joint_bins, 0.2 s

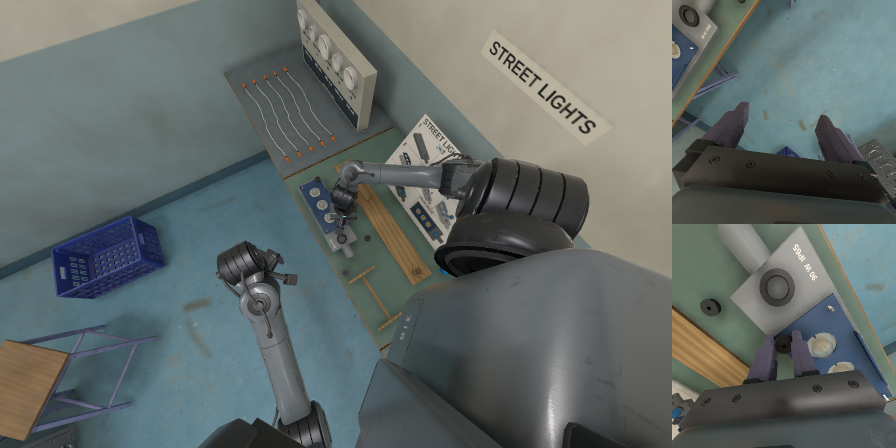R joints -8 42 -13 95 -70 -49 152, 301 -365 855, 0 0 -100, 90 43 0, 24. L joints 14 -7 -45 99 12 -115 34, 388 -53 1056, 0 0 -100, 0 100 0, 94. Torso joints 619. Base. Camera 183 -50 1725, 15 -32 -94, -91 -42 0

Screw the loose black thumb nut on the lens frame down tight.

127 129 128 128 129 128 126 105 128 128 128 128 128 128 128 255 128 128 128 128
